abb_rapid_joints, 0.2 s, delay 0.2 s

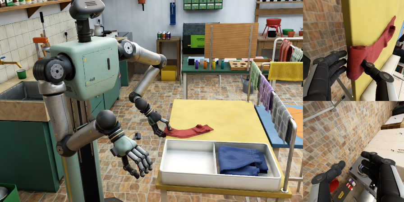R joints 7 5 -6 125 40 -90 -32, 579 -263 222, 66 0 -75, 75 0 66, 40, tips 0 -30 145, 23 28 147, 0 28 147, -23 28 147. L joints 19 71 -121 123 79 -42 -123, 254 393 4, 65 21 -73, 70 22 68, 35, tips 0 27 145, 23 -25 147, 0 -25 147, -23 -25 147. Torso joints 815. Base. Camera 1162 -954 869, -56 74 -37, 81 59 -4
T_ROB_R: MoveAbsJ [7.2,4.6,-6.3,124.8,39.7,-90.1,-31.9], vmax, fine, tool0;
T_ROB_R: g_MoveTo 40.1;
T_ROB_R: Set_thumb [0.0,-29.8,144.8];
T_ROB_R: Set_index [23.0,28.0,146.6];
T_ROB_R: Set_middle [0.0,28.0,146.5];
T_ROB_R: Set_ring [-23.0,27.7,146.7];
T_ROB_L: MoveAbsJ [19.1,71.4,-121.0,122.9,78.9,-42.1,-122.8], vmax, fine, tool0;
T_ROB_L: g_MoveTo 34.9;
T_ROB_L: Set_thumb [0.0,27.3,145.3];
T_ROB_L: Set_index [23.0,-25.3,146.6];
T_ROB_L: Set_middle [0.0,-25.2,146.7];
T_ROB_L: Set_ring [-23.0,-24.7,146.5];
Set_torso [814.8];
Set_base [0.0,0.0,0.0];

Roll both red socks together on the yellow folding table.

T_ROB_R: MoveAbsJ [7.2,4.5,-6.3,124.8,39.7,-90.0,-31.9], vmax, fine, tool0;
T_ROB_R: g_MoveTo 39.8;
T_ROB_R: Set_thumb [0.0,-29.9,144.7];
T_ROB_R: Set_index [23.0,27.8,146.6];
T_ROB_R: Set_middle [0.0,27.9,146.5];
T_ROB_R: Set_ring [-23.0,27.3,146.5];
T_ROB_L: MoveAbsJ [14.4,71.4,-116.8,122.9,79.2,-41.0,-124.1], vmax, fine, tool0;
T_ROB_L: g_MoveTo 33.6;
T_ROB_L: Set_thumb [0.0,26.3,144.3];
T_ROB_L: Set_middle [0.0,-24.9,146.6];
T_ROB_L: Set_ring [-23.0,-24.2,146.5];
Set_base [0.0,-0.3,0.0];
